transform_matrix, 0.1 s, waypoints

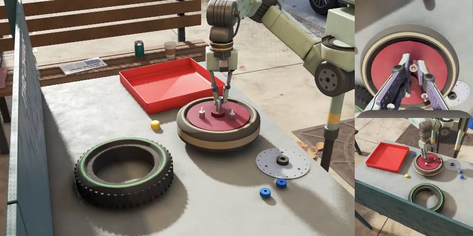R 593 -48 992, 0 0 -100, -95 31 0, 12. Camera 1036 962 1547, -25 -83 -49, -95 31 -4
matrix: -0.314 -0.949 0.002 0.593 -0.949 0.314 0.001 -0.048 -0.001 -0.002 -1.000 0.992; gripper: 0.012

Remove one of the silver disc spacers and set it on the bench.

matrix: -0.300 -0.954 0.002 0.593 -0.954 0.300 0.000 -0.048 -0.001 -0.002 -1.000 1.007; gripper: 0.000
